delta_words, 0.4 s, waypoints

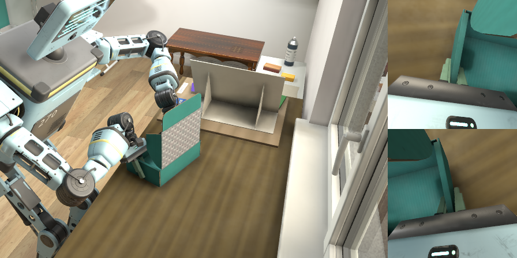R -122 974 1126, 43 85 -31, -59 0 -81, 11. L 25 975 1323, 41 85 -32, -61 0 -79, 9. Base. Camera 1002, 4 56 83, 100 -7 0

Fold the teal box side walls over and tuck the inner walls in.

R left 4 down 3 away 44 cw 5 open 18 L right 11 down 3 away 29 cw 3 open 21 B500500500
